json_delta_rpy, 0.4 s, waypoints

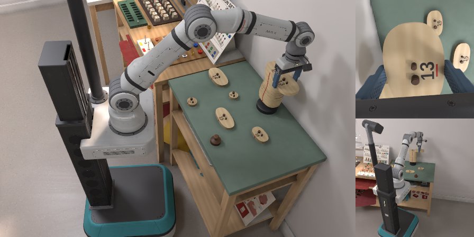R 703 25 276, 0 0 -100, -96 -29 0, 84. Base. Camera 183 -897 1156, 6 65 -76, 100 -8 1

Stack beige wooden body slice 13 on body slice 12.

{"arm": {"position": {"x": 16.2, "y": 97.3, "z": 3.8}, "rotation": {"roll": 0.2, "pitch": 0.0, "yaw": 0.0}, "grip": 0.66}}
